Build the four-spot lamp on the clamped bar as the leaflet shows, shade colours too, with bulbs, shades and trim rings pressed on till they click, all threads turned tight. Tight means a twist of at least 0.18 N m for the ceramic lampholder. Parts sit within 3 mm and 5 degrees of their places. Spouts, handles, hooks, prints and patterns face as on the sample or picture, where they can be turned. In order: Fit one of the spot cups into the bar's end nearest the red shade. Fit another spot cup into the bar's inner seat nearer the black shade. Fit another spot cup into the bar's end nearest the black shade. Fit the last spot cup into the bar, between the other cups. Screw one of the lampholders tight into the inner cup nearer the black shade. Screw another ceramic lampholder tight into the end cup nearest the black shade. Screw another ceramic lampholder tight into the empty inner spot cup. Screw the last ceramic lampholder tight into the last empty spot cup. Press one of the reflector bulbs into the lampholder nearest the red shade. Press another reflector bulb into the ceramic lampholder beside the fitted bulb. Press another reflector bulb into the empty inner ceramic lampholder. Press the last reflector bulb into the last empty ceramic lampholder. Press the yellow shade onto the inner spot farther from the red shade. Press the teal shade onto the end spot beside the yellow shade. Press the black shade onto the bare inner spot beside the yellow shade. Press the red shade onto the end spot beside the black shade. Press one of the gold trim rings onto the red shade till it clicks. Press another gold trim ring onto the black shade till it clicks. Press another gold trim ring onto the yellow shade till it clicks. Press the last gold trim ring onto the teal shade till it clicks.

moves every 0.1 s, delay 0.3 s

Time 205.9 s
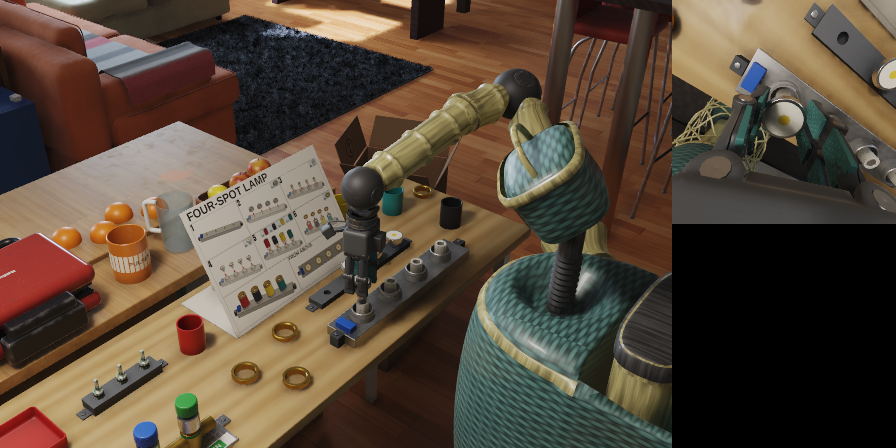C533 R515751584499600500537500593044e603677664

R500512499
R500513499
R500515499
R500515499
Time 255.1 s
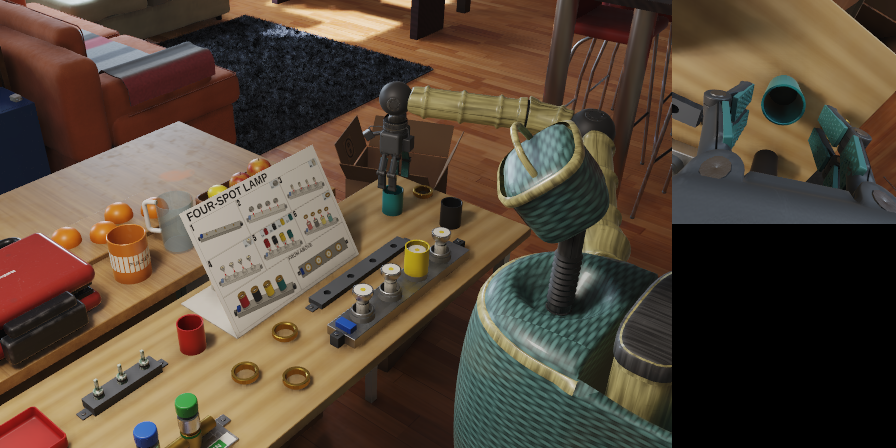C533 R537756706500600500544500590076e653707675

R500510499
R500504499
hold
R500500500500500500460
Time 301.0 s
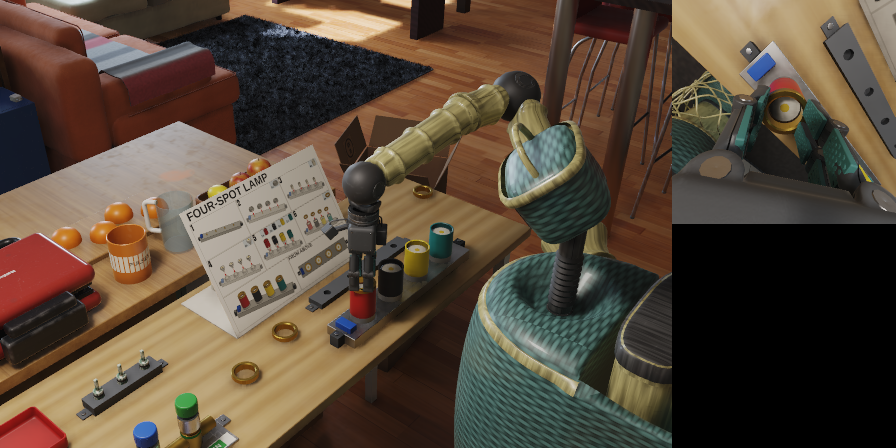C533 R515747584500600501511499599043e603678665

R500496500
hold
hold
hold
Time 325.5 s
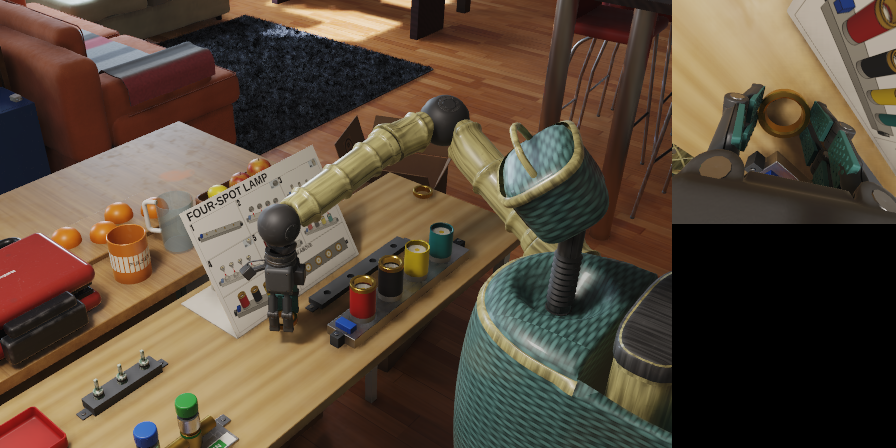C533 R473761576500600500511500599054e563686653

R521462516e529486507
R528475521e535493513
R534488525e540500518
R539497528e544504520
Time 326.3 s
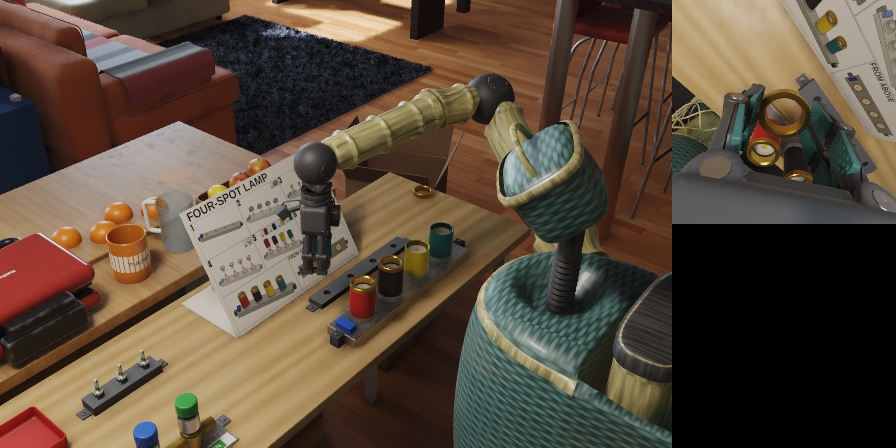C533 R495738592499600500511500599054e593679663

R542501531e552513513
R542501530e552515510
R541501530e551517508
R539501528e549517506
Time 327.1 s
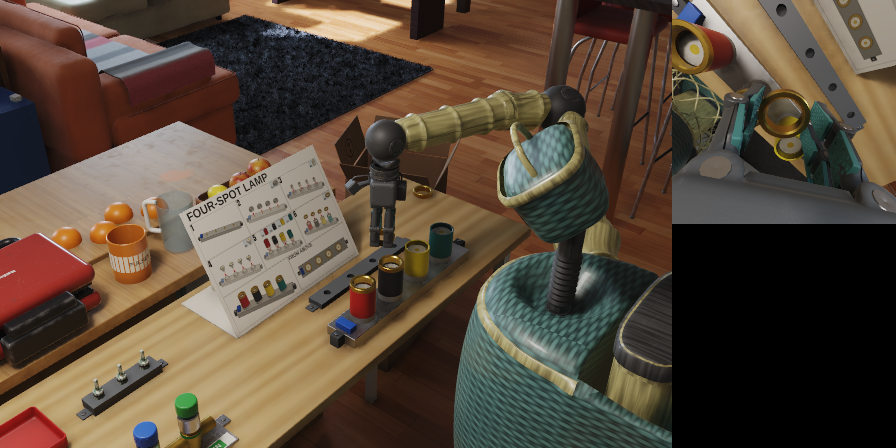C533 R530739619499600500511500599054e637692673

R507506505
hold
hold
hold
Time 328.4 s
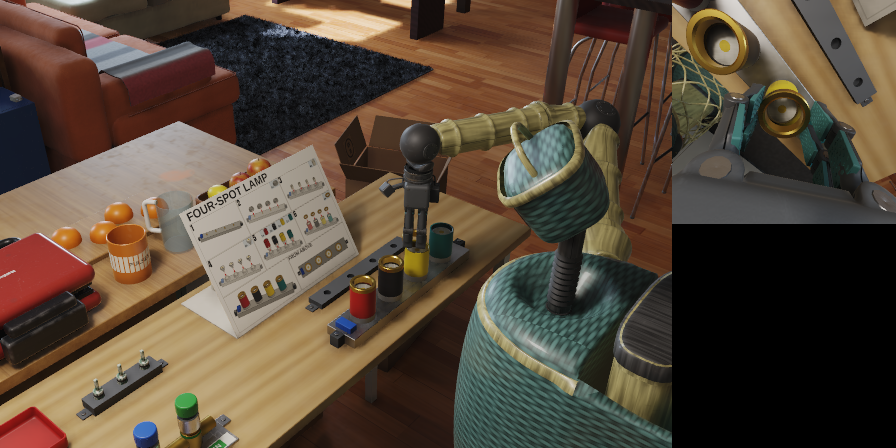C533 R547745623500600500511500599054e655700673

R500506500
hold
hold
R499501499500500500511
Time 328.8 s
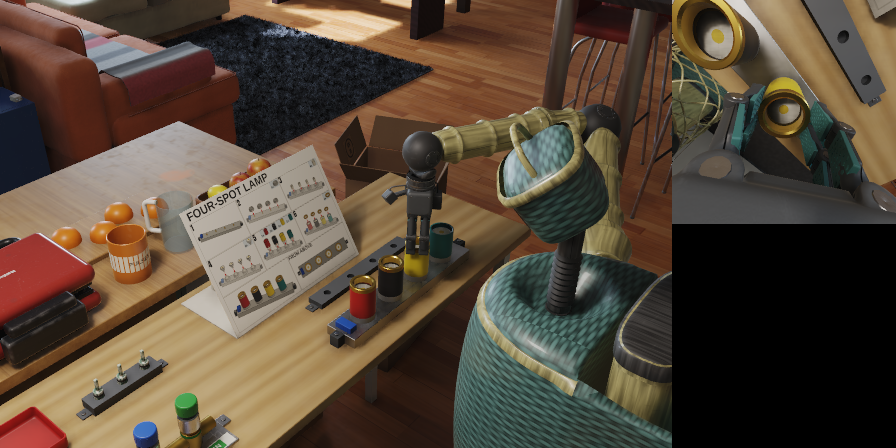C533 R547749623500600500511500599054e656702673

hold
hold
R500500500
R500496500
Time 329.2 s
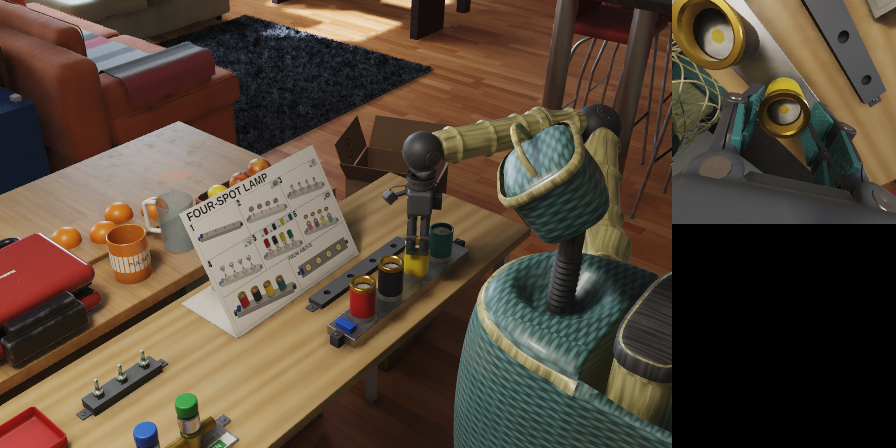C533 R547749623500600500511500599066e656702673

R500489500
R500487500
hold
hold
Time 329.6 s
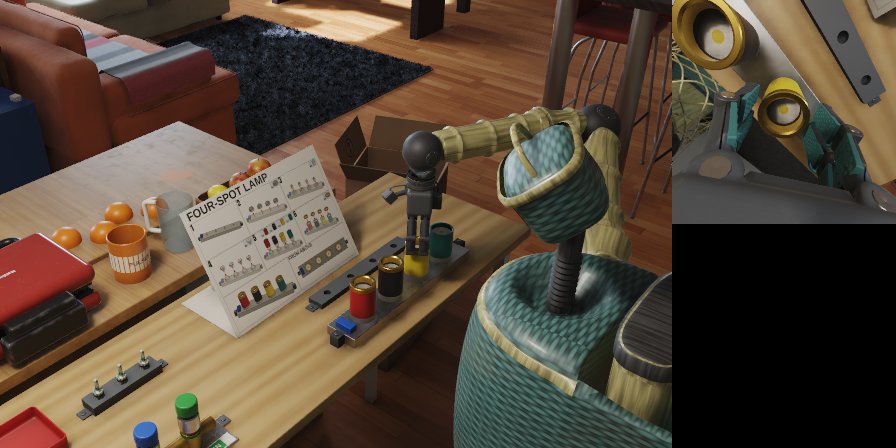C533 R547747623500600500511500599066e656702673

R499500500500500500476
hold
hold
R500500499
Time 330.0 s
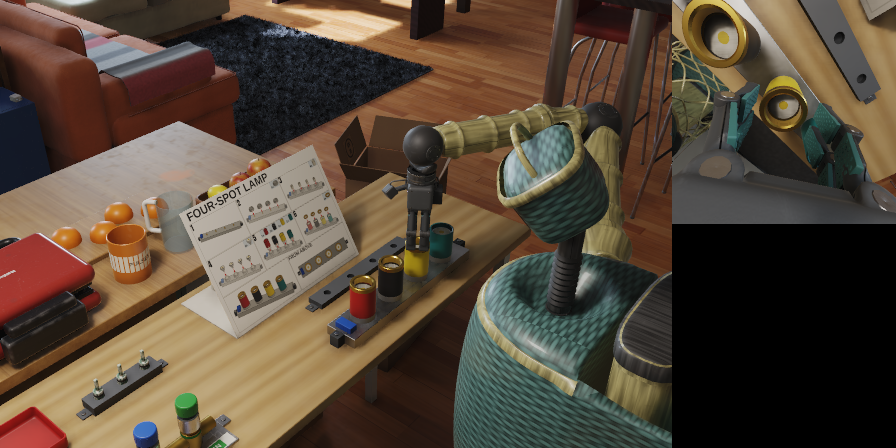C533 R547746623500600500511500599065e656701673

hold
R500504499
R500509500
R500511500
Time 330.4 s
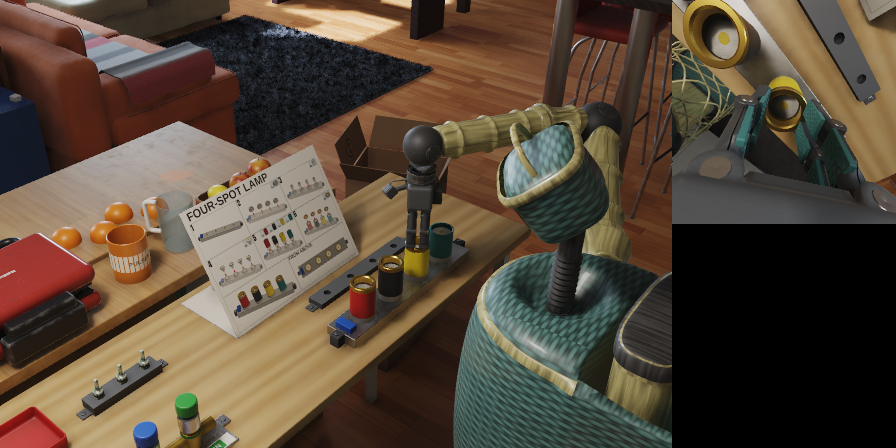C533 R547746623500600500511500599042e656701673

R500515500
R500518500
R500519500
hold
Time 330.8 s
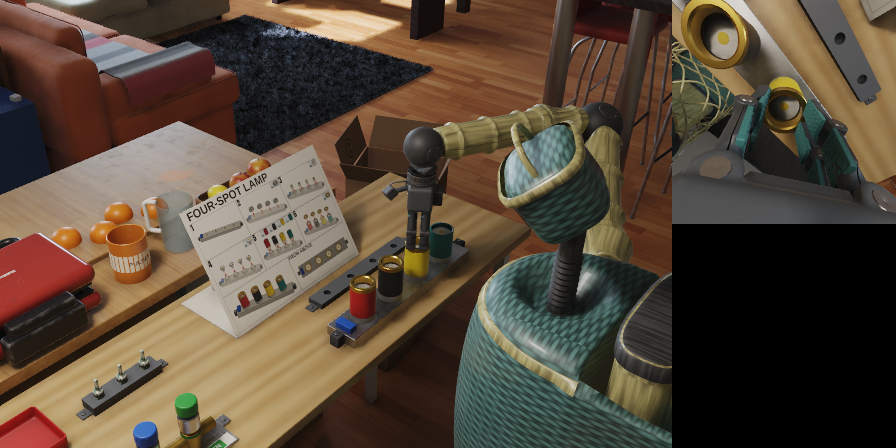C533 R547746622499600501511499599042e656701673

R500519501
R500519501499500499500
hold
R500518501
R500514501
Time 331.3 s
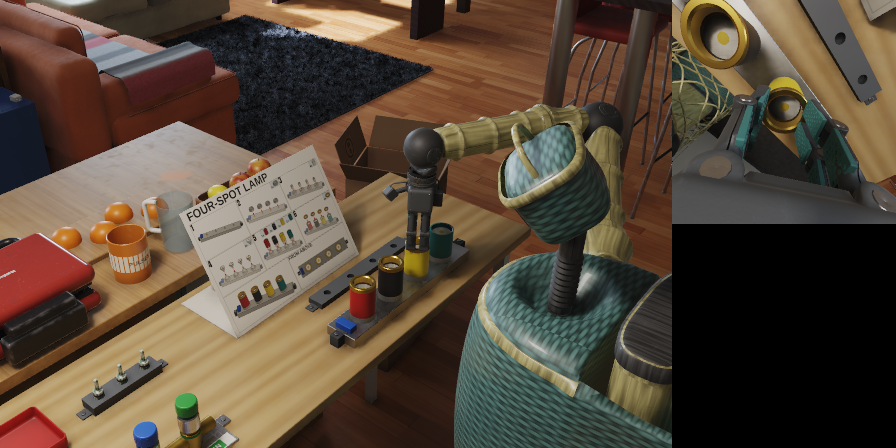C533 R547747622499600501511499599043e656701673

R500508501
R500502501
R500497500500500500526e499500500
R500496500e499502501
Re499500500
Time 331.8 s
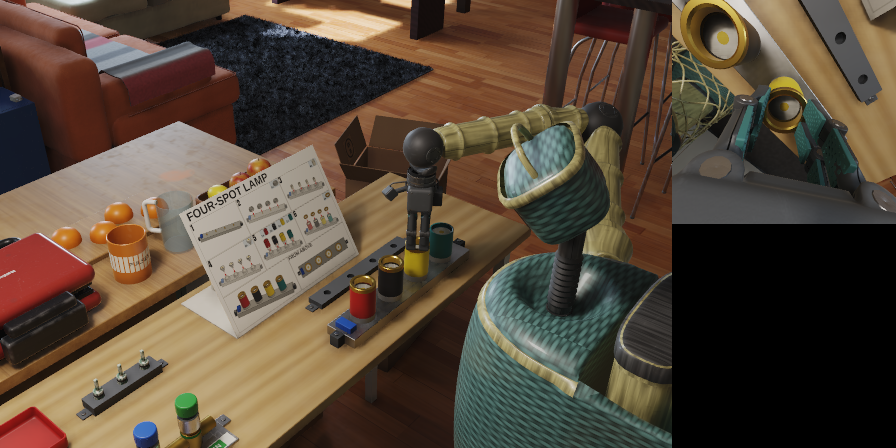C533 R547746623500600500511500599042e656701673

hold
R499501499
R500507499
R500512500
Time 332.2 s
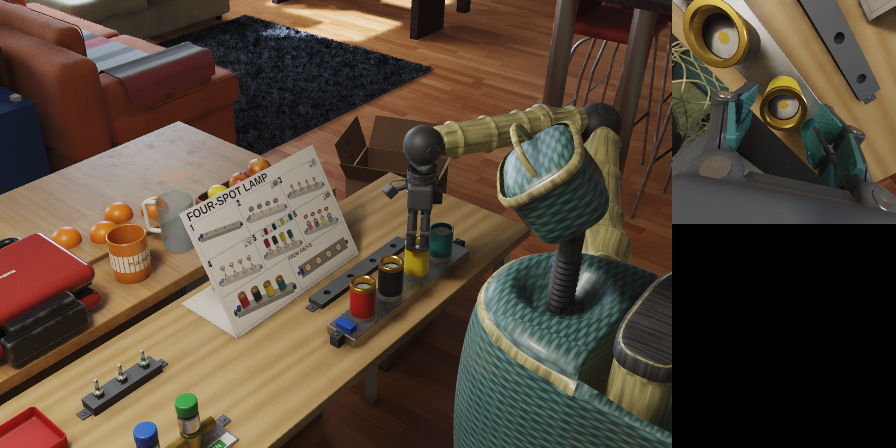C533 R547745623500600500511500599068e656701673

R500509500
hold
hold
R500500499500500500491
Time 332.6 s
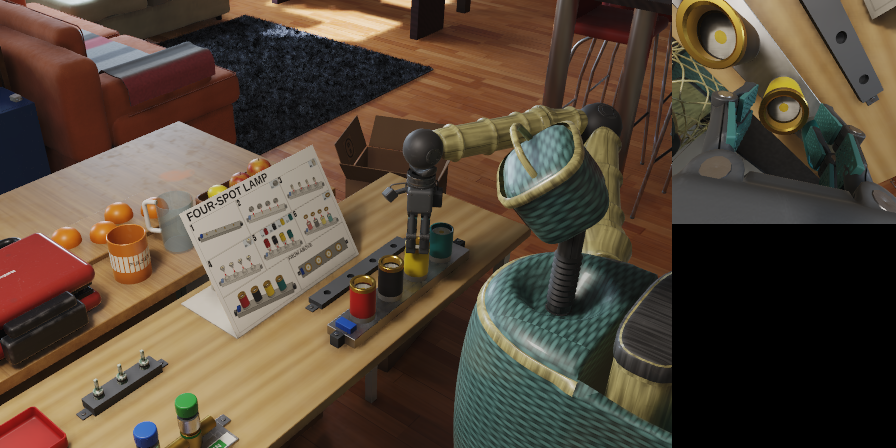C533 R547749623500600500511500599068e656702673

hold
hold
hold
R499499499500500500460
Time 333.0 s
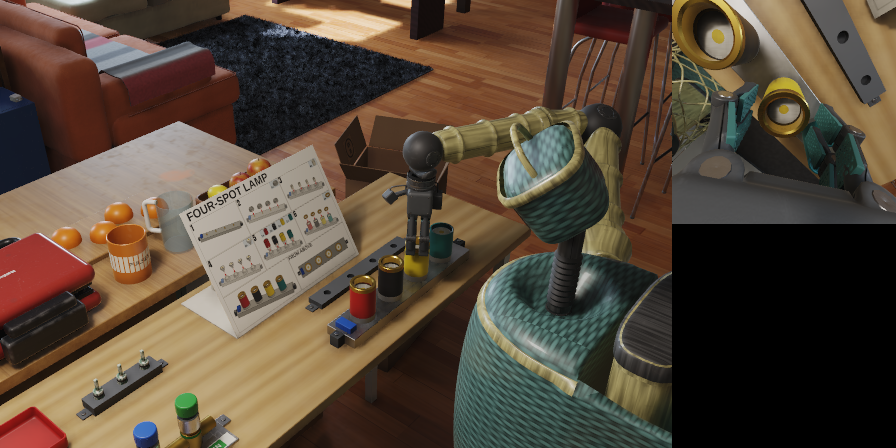C533 R547749623500600500511500599059e656702673

R499499500500500500460
R500500500500500500490
R500500500500500500490
R500500500500500500490
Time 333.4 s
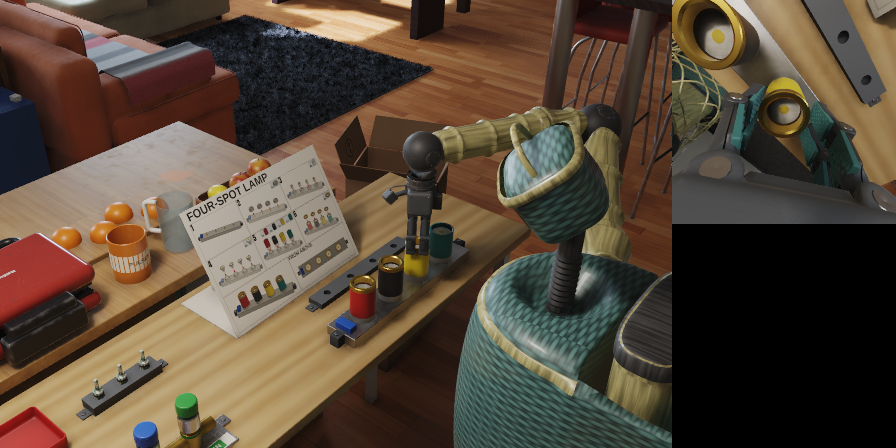C533 R547749623500600500511500599055e656702673

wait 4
R499499500
hold
hold
R500500500
R500501500
hold
hold
R499501500500500500517
hold
hold
R500500499
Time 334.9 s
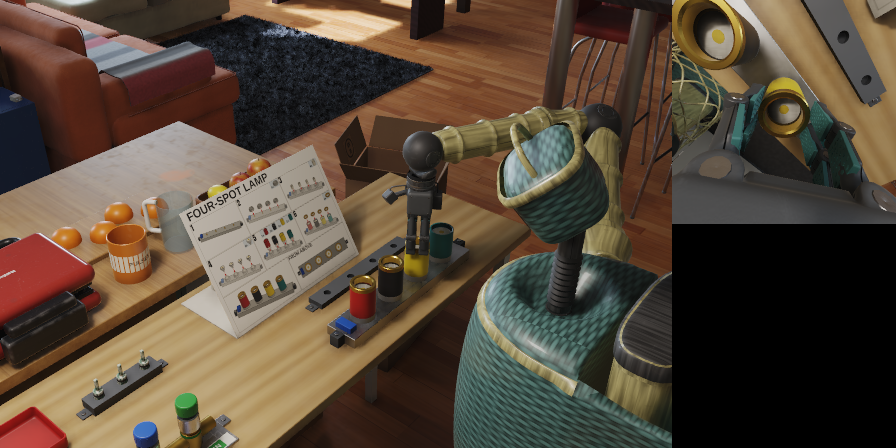C533 R547749623500600500511500599055e656702673

R500494499
R500483500
R501476507500500500505
R502476518e507500498
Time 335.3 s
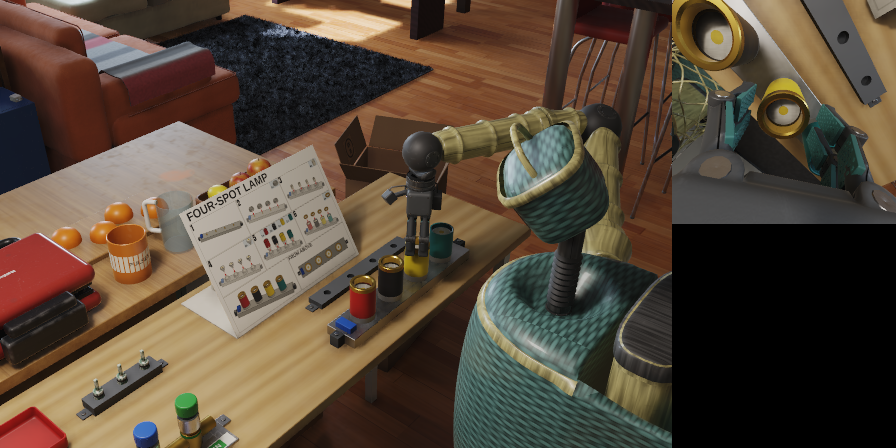C533 R547749623500600500511500599071e656702673

R504485532e512509499
R505498544
R506508550
R506512552
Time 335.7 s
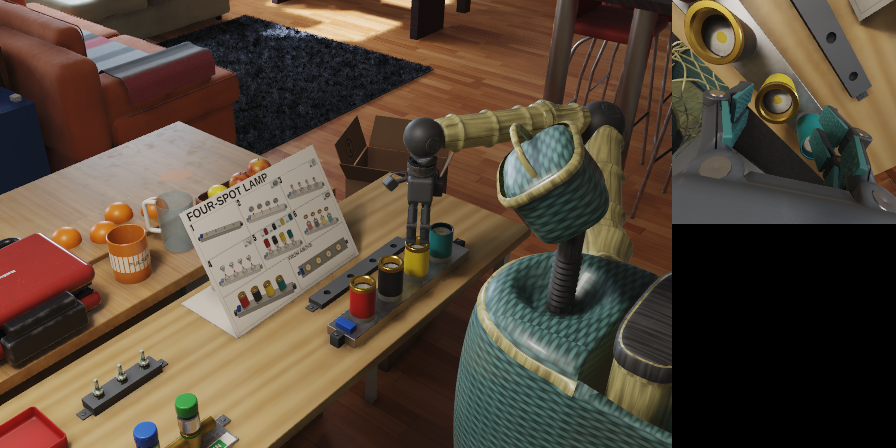C533 R548740628500600500511500599077e659702672

R506514552
R506514552e512515499
R507514552e509517500
R507514553
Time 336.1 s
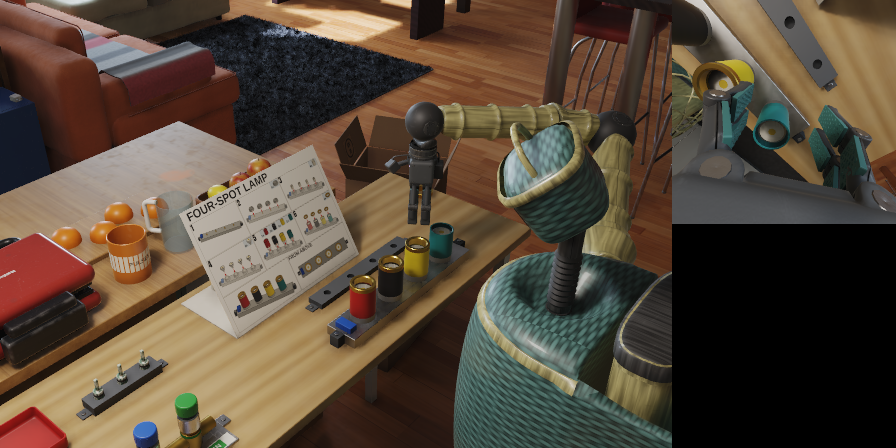C533 R550743650500600499511501599076e667708671

R507515553
R507514553
R505514552
R505514552
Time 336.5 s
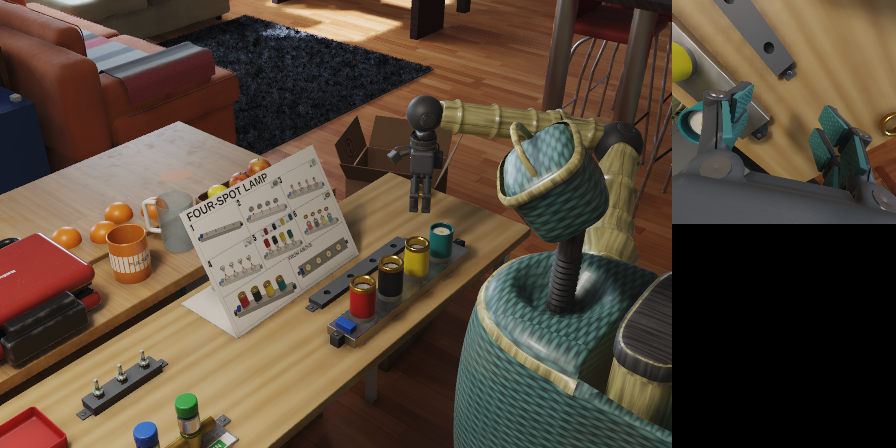C533 R553749673500600499511501599076e671714671

R506514553
R506514553e494505503
R506514551e491505504
R505514548e490502504
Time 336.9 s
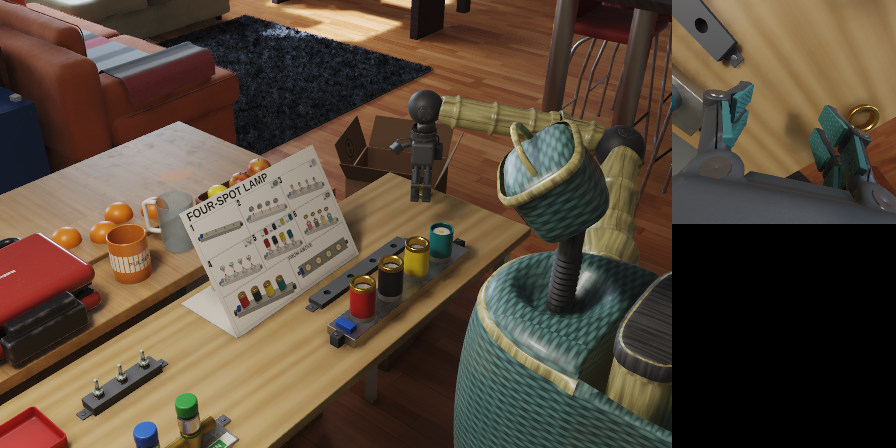C533 R555755696500600499511501599076e671716671

R504513542e490502504
R503512534
R502511523
R501509513
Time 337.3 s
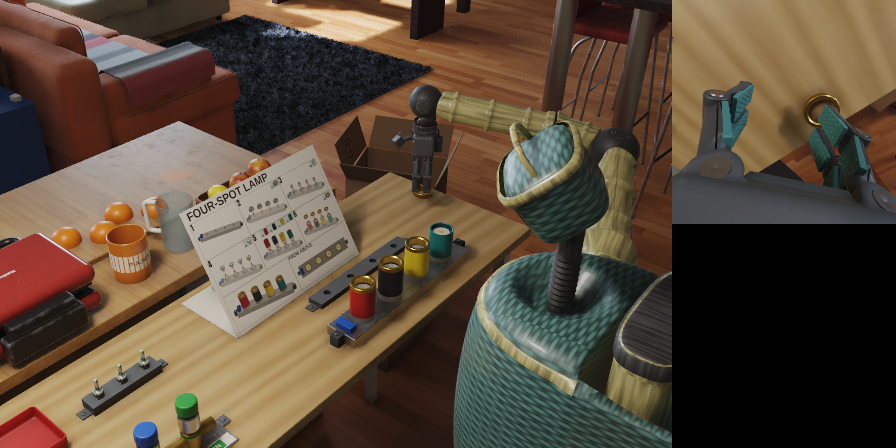C533 R558761718500600499511501599076e668717673

R500506505501500499500
hold
R499500499501500500500
hold
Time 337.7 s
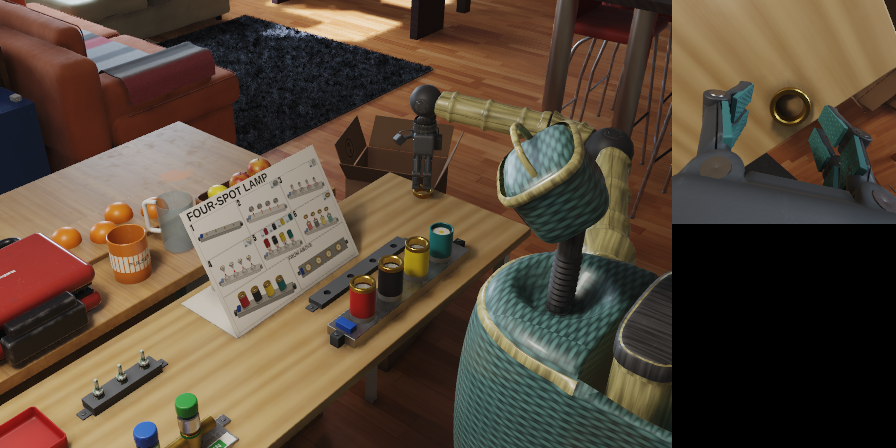C533 R559766727500600499511501599076e666718674

R500499499
hold
hold
hold
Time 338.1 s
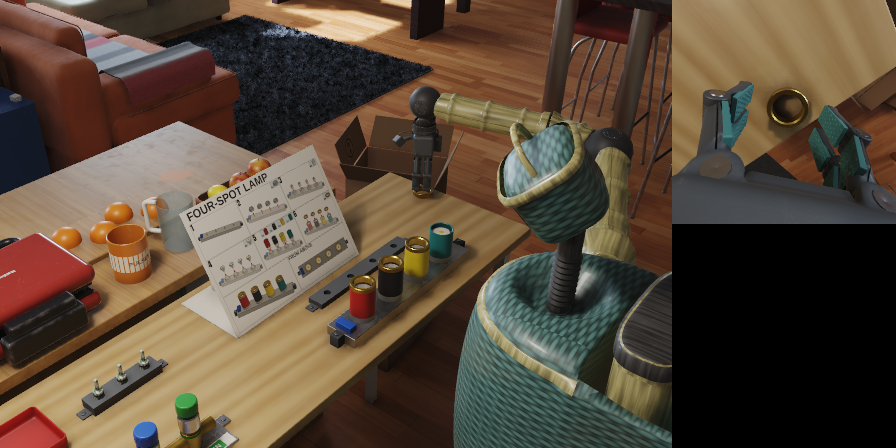C533 R559766727500600500511500599076e666718674

R499498499
hold
R500499499
hold
R500501499
R501506501
R503512503
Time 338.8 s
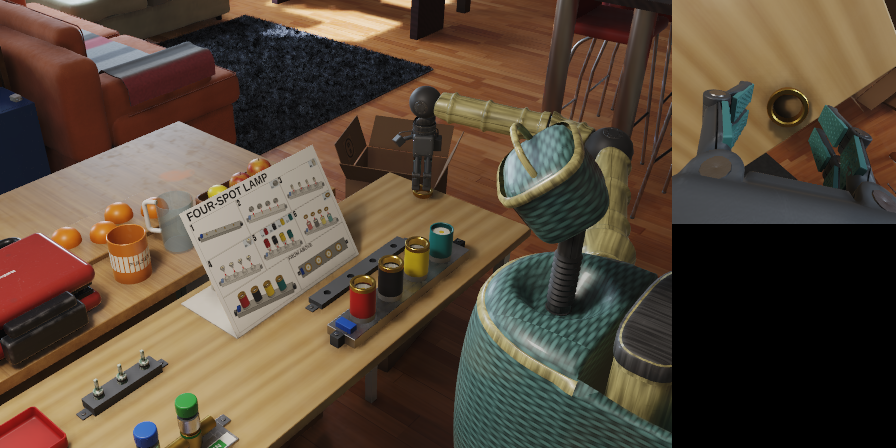C533 R559766727500600500511500599076e666718674

R504515503
R503515501
R501512500
R500508500
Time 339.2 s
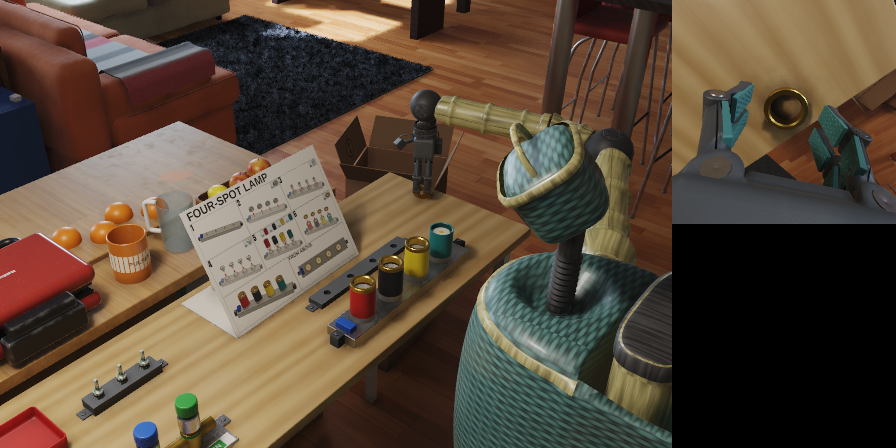C533 R560770728500600500511500599076e667719673

R500504499
hold
hold
R499499500500500500460
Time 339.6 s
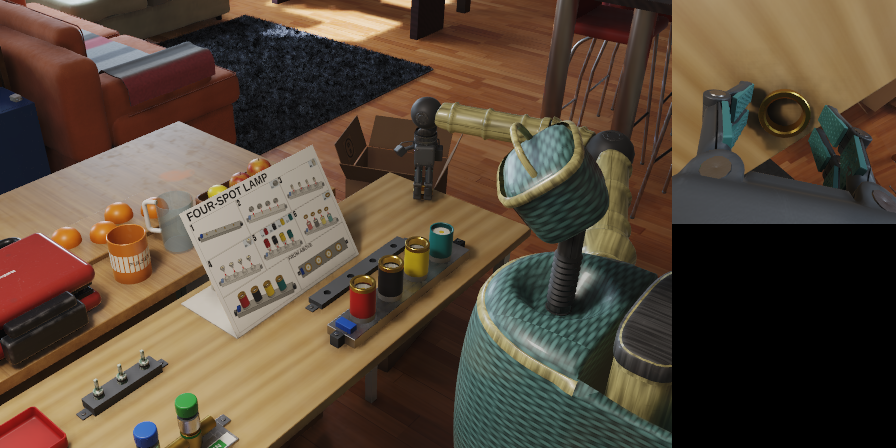C533 R560774728500600500511500599076e667720673

R499499500500500500460
R500499499500500500460
R500499499500500500460
R500499499500500500490
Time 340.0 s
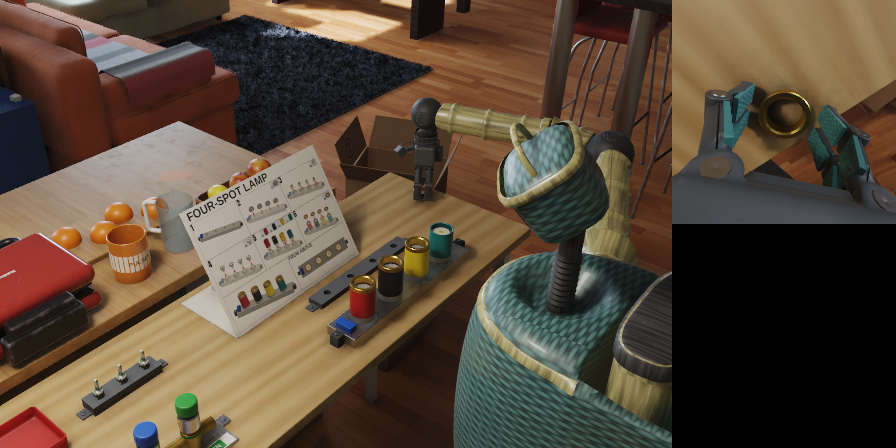C533 R560775729500600500511500599056e667720674

R499499499500500500490
R499499499500500500490
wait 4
R500487499
R500474498e499497500
R499461496e498495500
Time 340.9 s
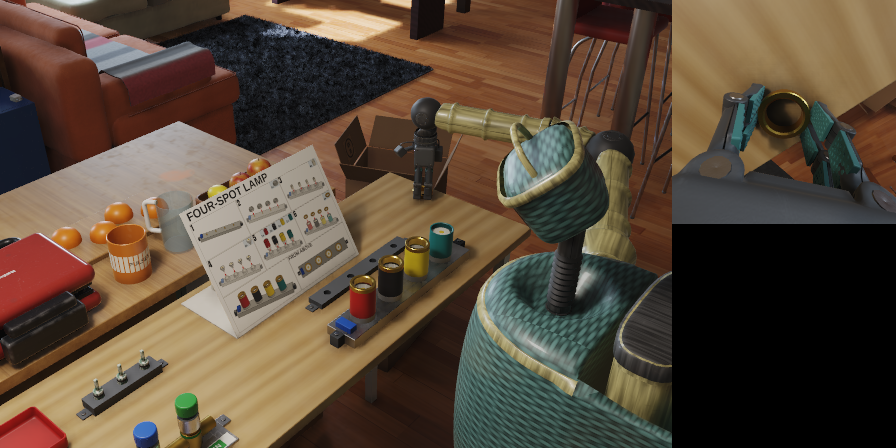C533 R560774728500600500511500599055e667720674

R499454492
R498451484
R497454474
R496467463
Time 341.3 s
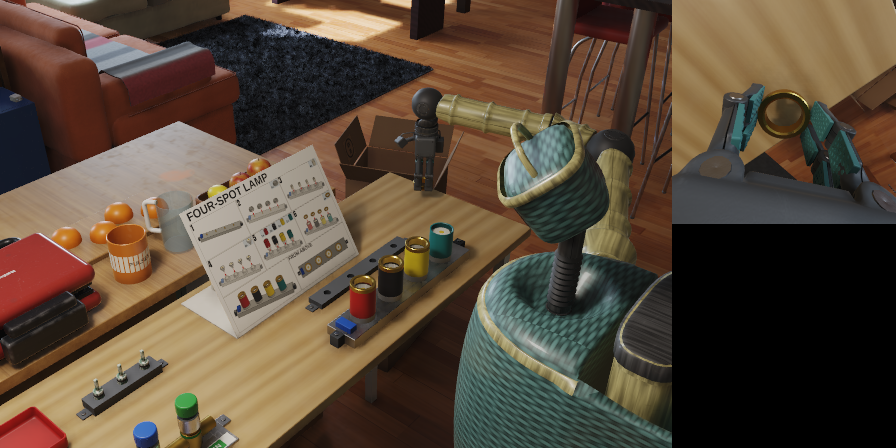C533 R560762727500600500511500599055e667717673

R494481453
R495492448
R495496445e510503497
R494498443e507503498
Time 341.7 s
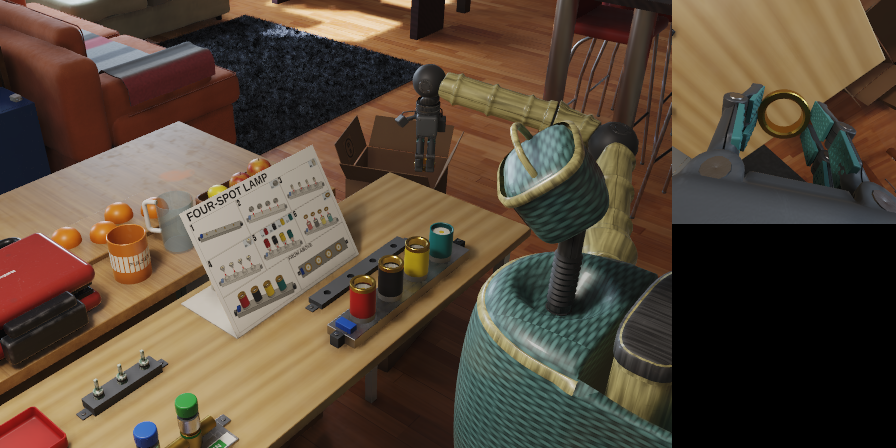C533 R559746715500600501511499599055e669713672

R494499444e503502499
R494498444
R494498444
R494498443
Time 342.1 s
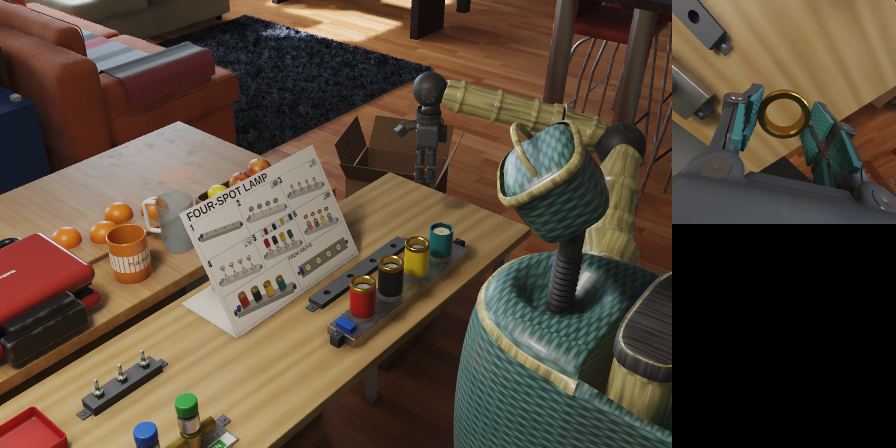C533 R557744691500600501511499599055e673714671

R495498444
R495499446
R494499450e491493502
R495499458e491496503
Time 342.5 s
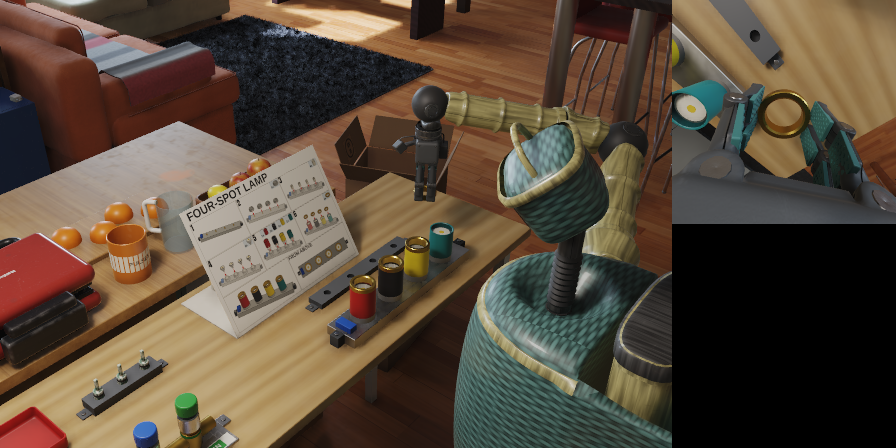C533 R555743667500600501511499599055e672711670

R496499466
R498500477
R498500486
R499500493
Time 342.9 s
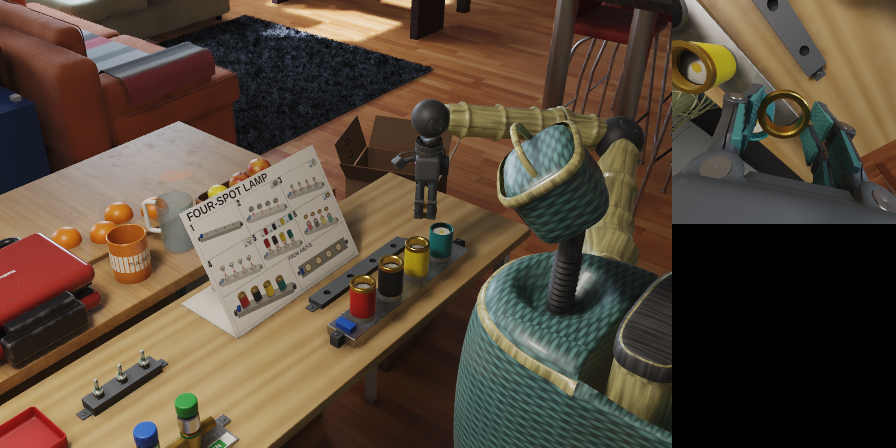C533 R553742648500600501511499599055e669709671

hold
hold
hold
hold
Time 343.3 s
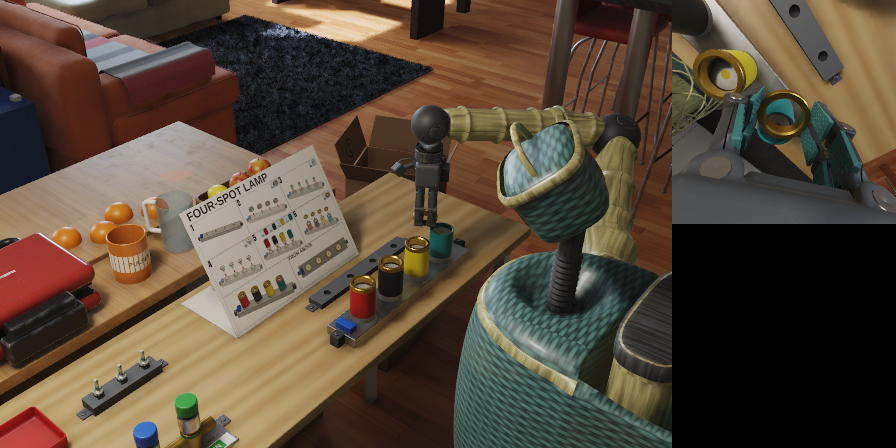C533 R553742642500600500511500599055e668708671

R508501499
R517503498
R522505497
R520506497
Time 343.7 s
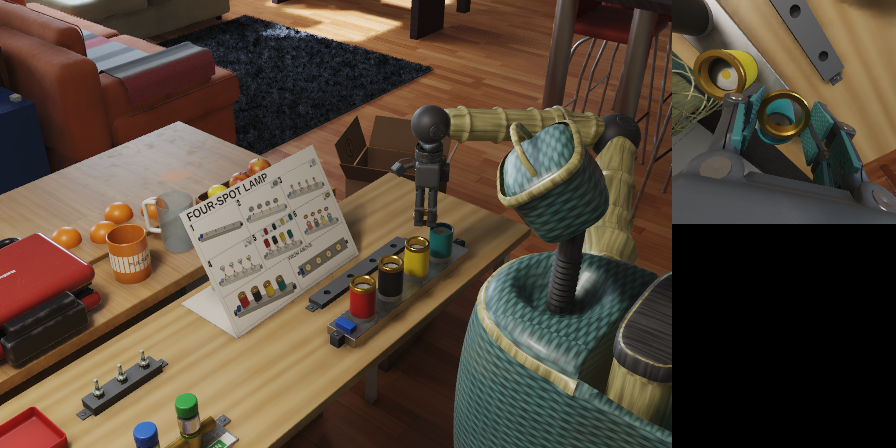C533 R554743642500600500511500599055e669708671

R513507498
R507509499
R503510499
R501510500
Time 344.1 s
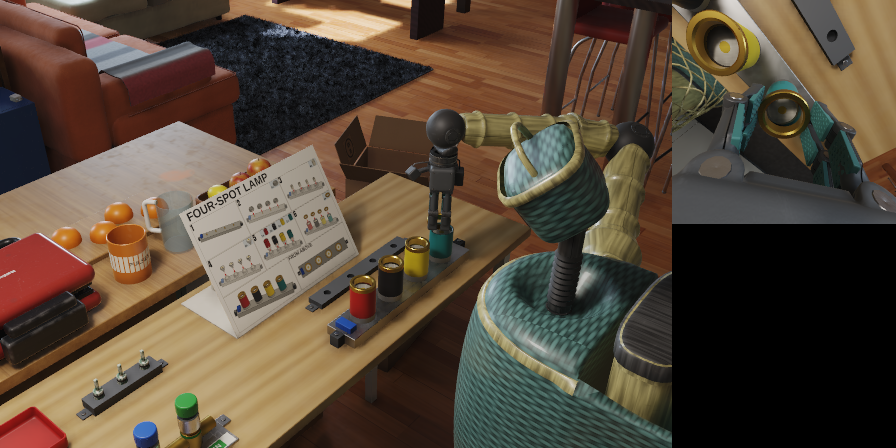C533 R562746642500600500511500599055e677713669

R500506500
hold
hold
R499501499500500500511
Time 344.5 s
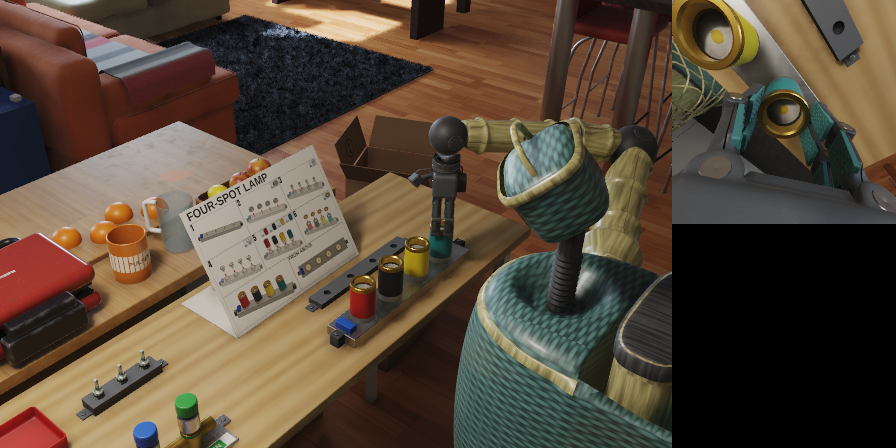C533 R563749642500600500511500599055e678714668

hold
hold
hold
R500495500
R500488500
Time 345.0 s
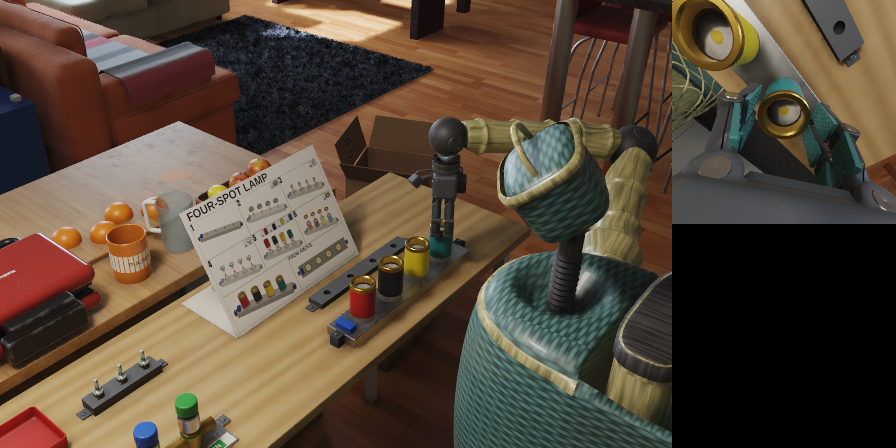C533 R563750642500600500511500599066e678714668

R500487499500500500476
hold
hold
hold
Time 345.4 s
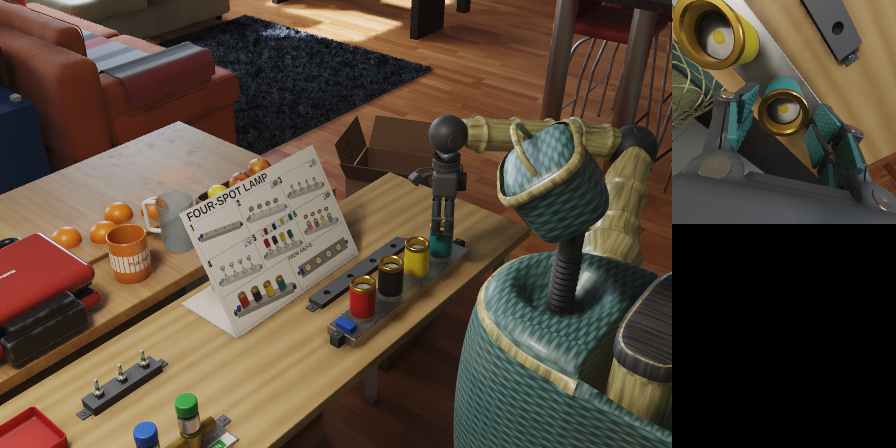C533 R563747642500600500511500599066e678713668

R499502500
R499506500
R500509500
R500513500
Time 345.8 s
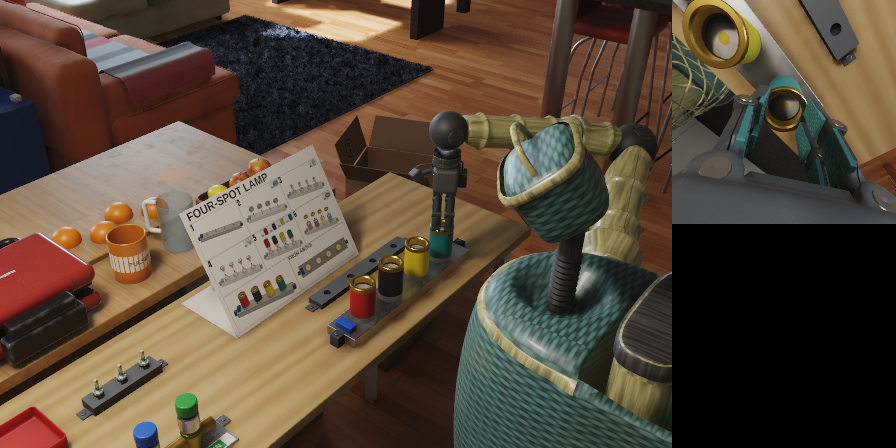C533 R563746642500600500511500599042e678713668

R500516500
R500519500
R500520500
hold
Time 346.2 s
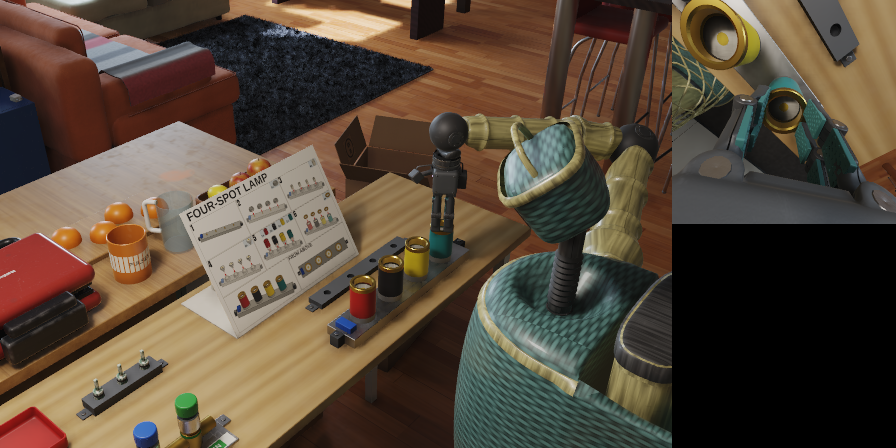C533 R563746642500600501511499599043e678713668

hold
R500514501
R500508501
R500503500
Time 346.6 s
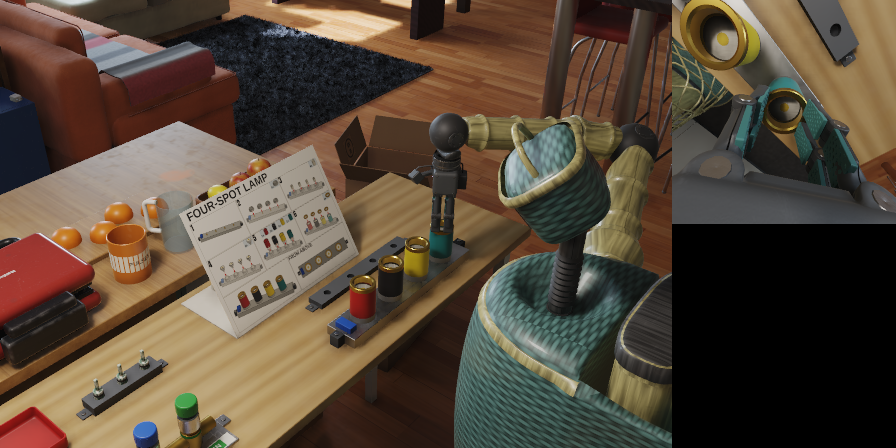C533 R563747641500600501511499599044e678713668

R500498500500500500525
R500497500
Re499503501
R500499499
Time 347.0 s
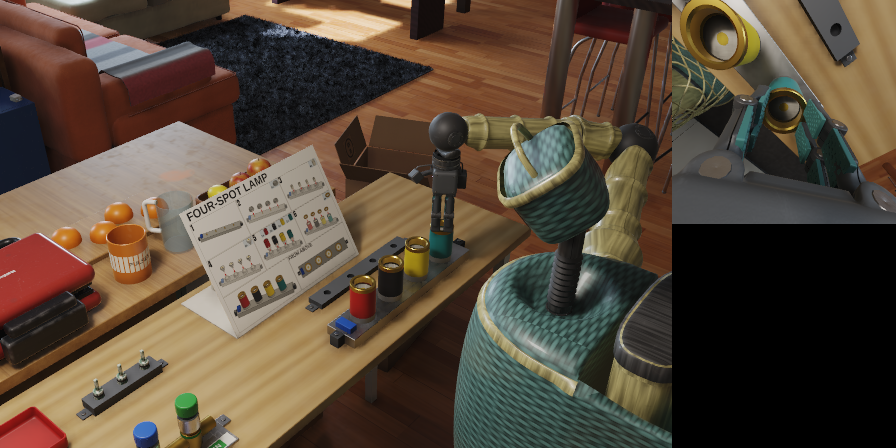C533 R563746642500600500511500599042e678713668

R500501499
R500506499
R499511499
R499509500
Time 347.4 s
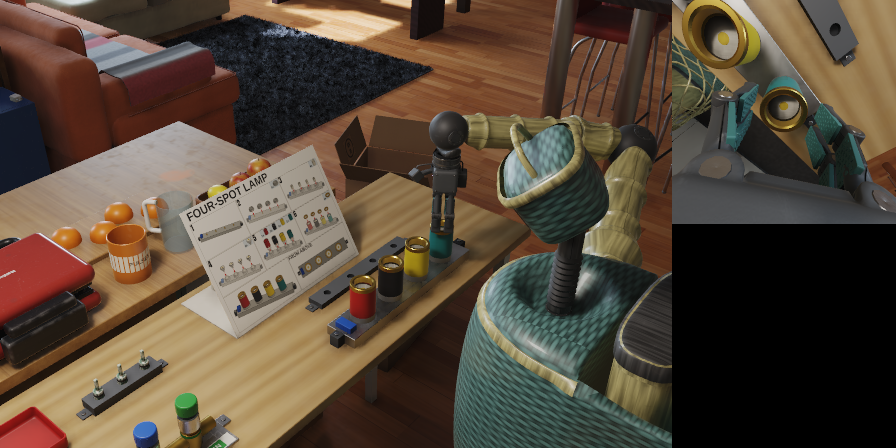C533 R563746642500600500511500599068e678714668

hold
hold
R500500499500500500491
hold
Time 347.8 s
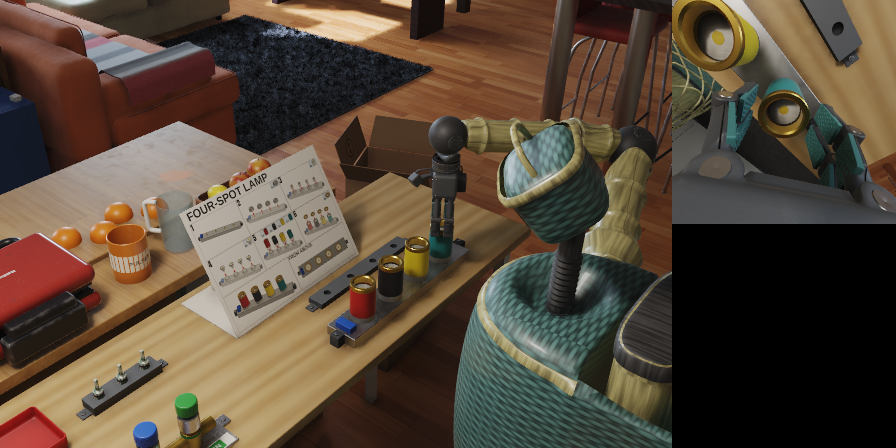C533 R563749642500600500511500599068e678715668

hold
R500499499
R500499499500500500460
R500500499500500500460
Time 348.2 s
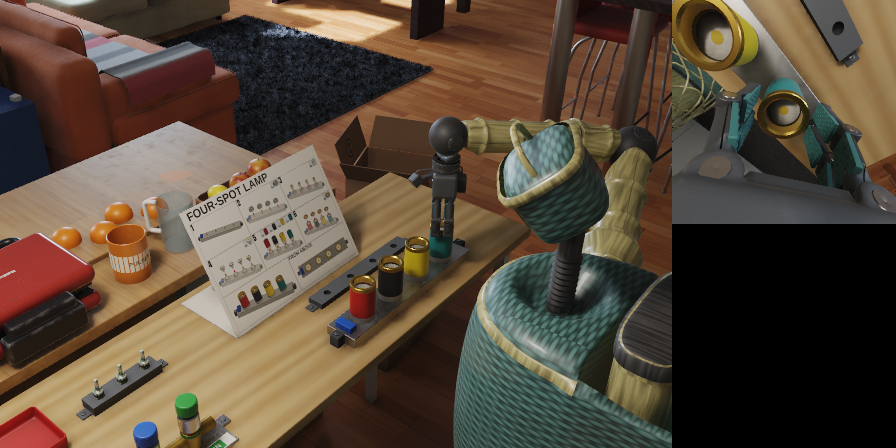C533 R563749642500600500511500599059e678715668

R500500500500500500490
R500500500500500500490
R500500500500500500490
hold
